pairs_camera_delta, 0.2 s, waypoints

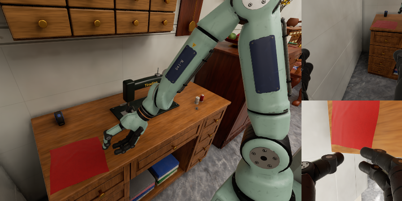R -151 180 610, -68 70 21, 61 38 69, 29, tips 0 -26 177, 15 25 178, -15 25 178. L 116 485 54, -84 -6 54, 51 -42 75, 152, tips 0 92 177, 15 -91 178, -15 -91 178. Camera 1385, 8 -84 -54

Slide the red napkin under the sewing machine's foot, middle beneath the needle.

R: position x=-13 y=+10 z=+4 rotation rx=-1.1 ry=+8.8 rz=-1.0 grip=+1 thumb thumb_x=+0 thumb_y=-1 thumb_z=+0 index index_x=+0 index_y=+0 index_z=+0 middle middle_x=+0 middle_y=+0 middle_z=+0 | L: position x=+0 y=+0 z=+0 rotation rx=+0.0 ry=+0.0 rz=+0.0
